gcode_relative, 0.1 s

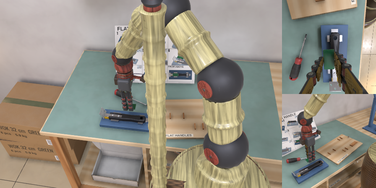R 408 382 105, 0 0 -100, -100 1 0, 30. Camera -504 127 1080, 70 15 -70, 15 -99 -6

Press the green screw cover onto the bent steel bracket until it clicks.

G91 G1 X-5.8 Y20.8 Z-3.4 A0.0 B0.0 C-0.4 S0.4
